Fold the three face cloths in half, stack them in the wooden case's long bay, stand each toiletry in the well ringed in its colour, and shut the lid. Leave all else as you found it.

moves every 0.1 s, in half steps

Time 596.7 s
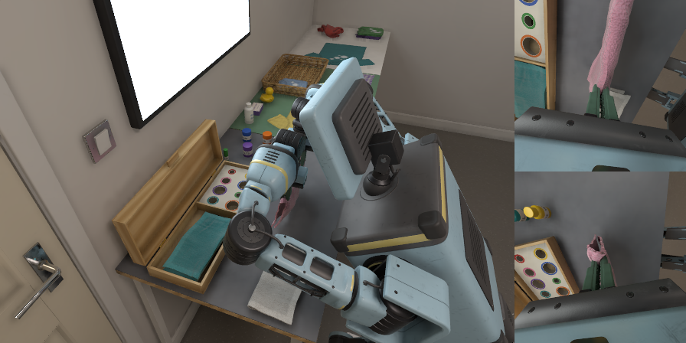C540 R532688482497600501594503465004e588649536 L517689437497600501594503465004e490647367

R445456473505500511500 L445458475503500510500
R436460468505500511500 L433460469504500513500
R432468465505500511500e448468465 L428468465504500513500
R430478465504500513500e450472464 L428476465505500511500
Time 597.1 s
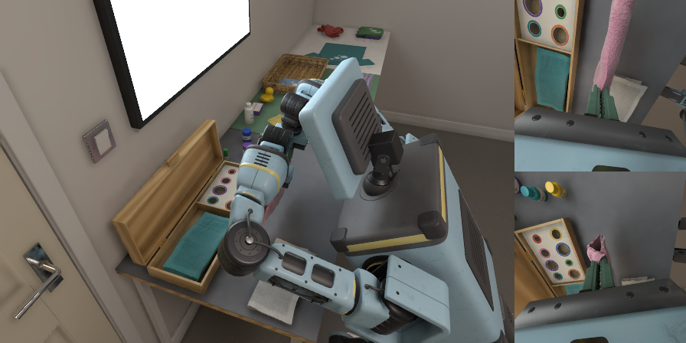C540 R519681475490599504593511465004e577643529 L503681431489599504593512465004e489644358

R432486463504500513500e450480464 L432486465503500510500
R434492464503500510500e452486464 L434492464503500510500
R434496462503500510500 L433496459504500513500
R433496457504500513500 L433496455504500513500
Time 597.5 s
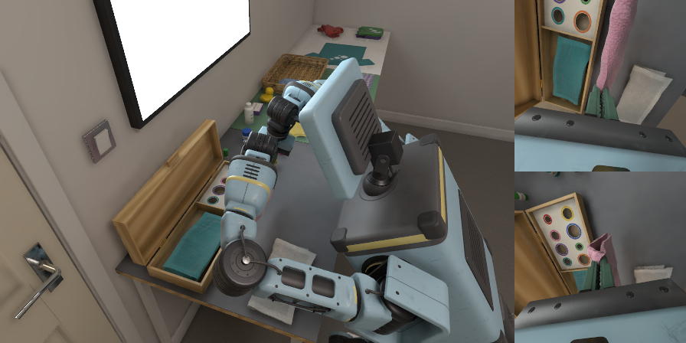C540 R504679467482598507592519465004e566639520 L488680422481598507592520465004e487645347

R433498453504500513500 L431496453503500510500e497504443
R431498455505500511500 L431496455503500510500e499506447
R431498457503500510500 L431498457505500511500e501506446
R431498459502500512500 L431498459505500511500e500512452
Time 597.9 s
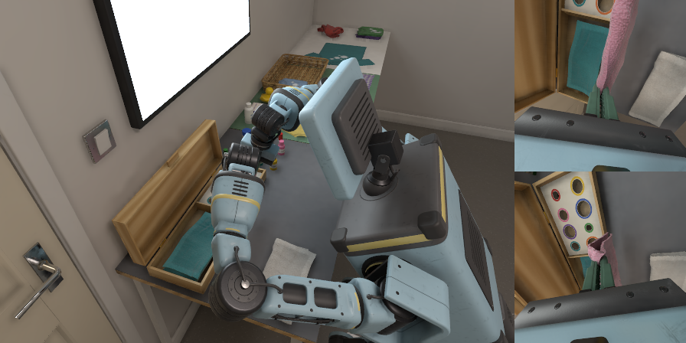C540 R489678457475596509590527466004e556637510 L473679413475596510590527466004e487647335

R432498463504500513500 L432496463504500513500e501512460
R431498469504500513500 L431498469504500513500e500514468
R431500473504500513500 L429500473504498513500e501510472
R428500477504500513500 L429500475504498513500
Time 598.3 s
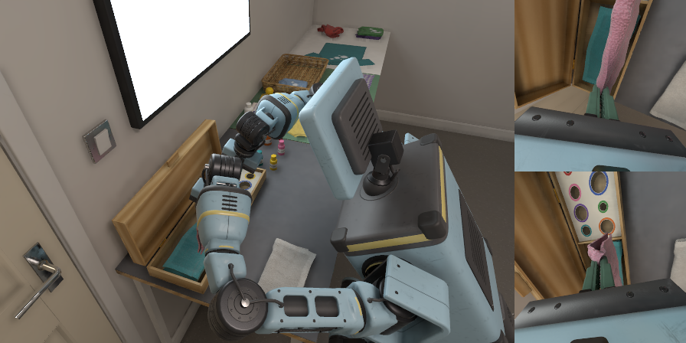C540 R474678451467594513588535467004e547637499 L458679406467593512587536467004e487650327

R428502479504500515500 L428502477504500515500
R428500481504500515500 L428502481504500515500
R431502485504500515500 L429502485504500513500
R435504490504500513500 L435502490504500513500
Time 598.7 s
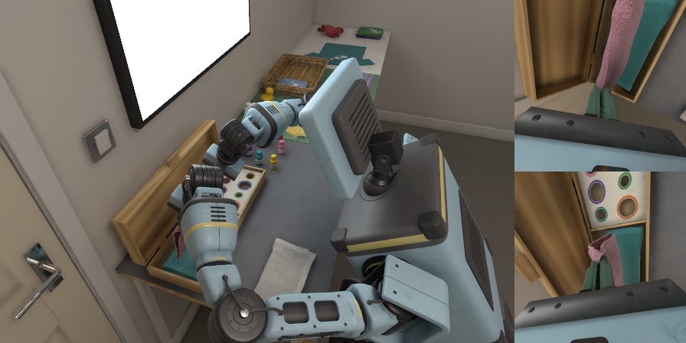C540 R459679447458590515584544468004e541639489 L443679402458590516584544468004e487652324

R442504499505500511500 L442504497505500511500
R449504506505500511500 L449506504503500510500
R455508508503500508500 L457508509503500508500e497502512
R458512511501500506500 L460510511503500506500e497504512
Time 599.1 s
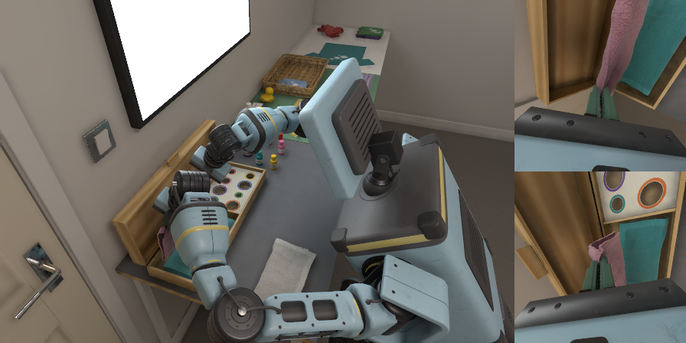C540 R449680448454587518581549469004e537642482 L433680403453587517581550469004e486654325

R463514509501500506500 L463512509501500506500e496504514
R467514510503500506500 L467516510501500504500
R475514509 L475514509501500504500
R483510506 L483510506
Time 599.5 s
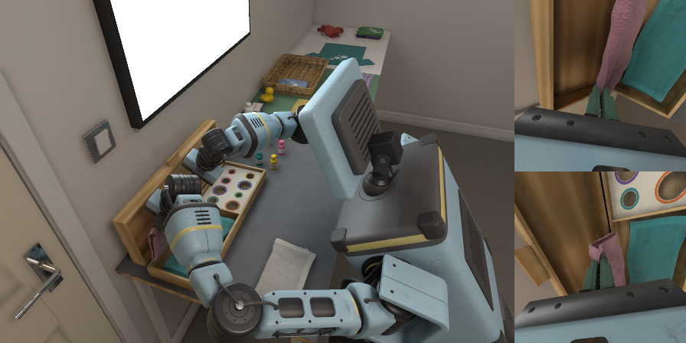C540 R442683450451585519580553470004e535645479 L425684405451585518579553469004e485656328

R492506503 L492506503
R498502500500500502500
hold
hold
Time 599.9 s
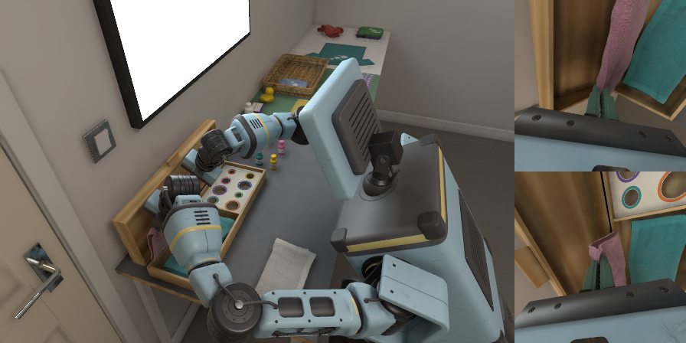C540 R441684450450585519579553470004e535646478 L425684406450585518579553470004e485656328

hold
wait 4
R498506502 L498504500
R496512503502500502500 L496512501502500502500
R494518503 L494520501
